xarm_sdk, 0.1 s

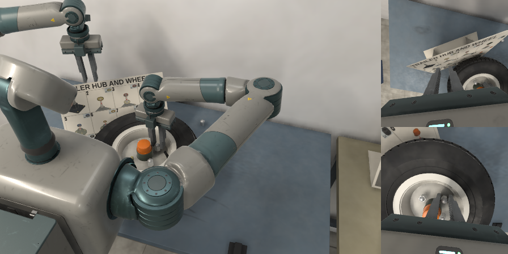R 462 -72 161, 0 0 -100, -9 -100 0, 25. L 560 220 323, 0 0 -100, 34 -94 0, 27. Base. Camera -279 -412 1086, 67 20 -72, 29 -96 1
right.set_servo_cartesian([461.6, -72.3, 160.8, 179.8, -0.1, -5.1])
right.set_gripper_position(167)
left.set_servo_cartesian([560.4, 220.0, 322.8, -179.9, -0.1, 20.0])
left.set_gripper_position(177)
base.move(0.0, 0.0, 0.0)

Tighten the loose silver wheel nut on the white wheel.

right.set_servo_cartesian([461.5, -69.2, 160.0, 179.8, 0.0, 14.9])
left.set_servo_cartesian([560.1, 220.1, 322.6, -179.8, -0.1, 20.0])
base.move(-0.2, 0.0, 0.0)
